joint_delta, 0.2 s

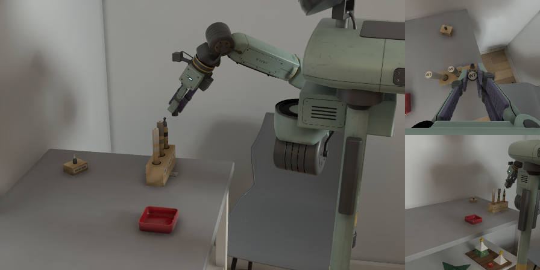R joints 97 93 -54 128 -87 90 40, 615 -202 198, 55 -7 -84, -12 -99 0, 17. Torso joints 619. Base. Camera 65 1334 781, 27 -88 -38, -96 -29 0

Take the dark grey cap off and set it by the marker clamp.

R555450478559477490485483 B500500500
